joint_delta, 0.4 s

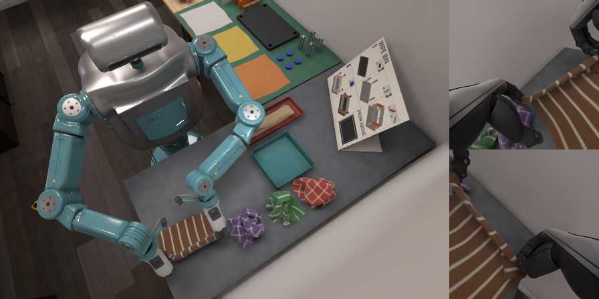R joints 74 42 -68 89 49 -71 45, 611 -237 832, -12 0 -99, 99 1 -12, 0, tips 16 46 122, 22 57 125, 4 54 123. L joints 89 6 -88 79 43 -79 77, 596 -26 863, -1 0 -100, -100 -1 1, 70, tips 15 -4 125, 21 -87 125, 4 -91 125. Torso joints 236. Base. Camera 757 -40 1781, -40 19 -90, 51 86 -5

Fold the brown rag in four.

R512448499390517521444500t502518491i498486494m501497499 L482465501379493568446499t500501500i499499500m501500500 B500500500
